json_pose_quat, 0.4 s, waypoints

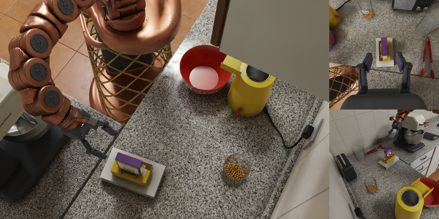R 648 -165 247, 38 53 -75, 81 -58 0, 61. Camera 1036 -93 1250, -41 10 -91, 26 97 -1
{"arm": {"position": [0.648, -0.165, 0.247], "rotation": [0.161, -0.833, -0.428, -0.312], "gripper": 0.061}}

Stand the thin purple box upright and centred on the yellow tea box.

{"done": true}
